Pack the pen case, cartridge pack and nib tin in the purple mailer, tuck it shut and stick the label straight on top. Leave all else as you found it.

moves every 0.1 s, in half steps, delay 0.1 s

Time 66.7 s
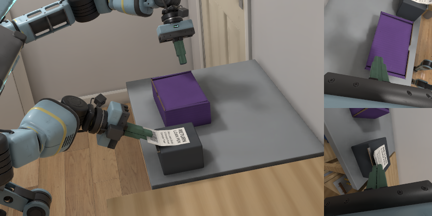C530 R472687535586550514549413508000e396642458 L498682623514582445403500475000e418644680

R464454495
R456454492e471498478
R447452496e472504476
R448456506500498500500e485508489
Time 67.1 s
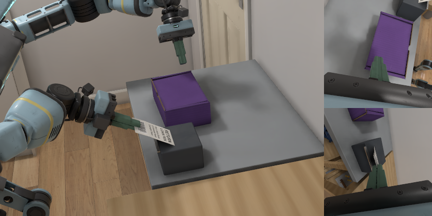C530 R465677534585550513550414508000e390638455 L498682623514582445403500475000e418644680

R482472543
R523490581
R544500598500498500500
R548500601e578476592
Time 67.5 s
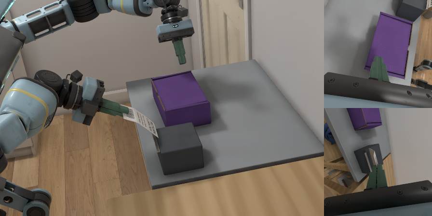C530 R461671542585550514550414508000e396637460 L498682623514582445403500475000e418644680

R547500597500498500500
R546500599
R546502599500498500500
R546500599500496500500e543494596
